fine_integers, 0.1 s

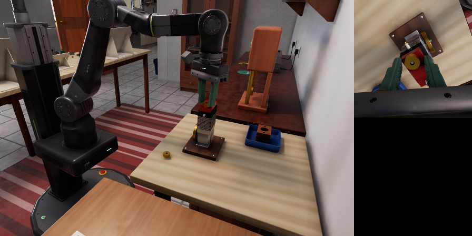R 641 70 191, 0 -1 -100, -94 35 0, 35. Base. Camera 871 -540 448, -43 78 -45, 87 49 2
64124,6963,19135,17891,-25803,83,3491,0,0,0

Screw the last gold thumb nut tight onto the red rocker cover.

64151,6954,19878,17998,-25715,78,3491,1,0,0
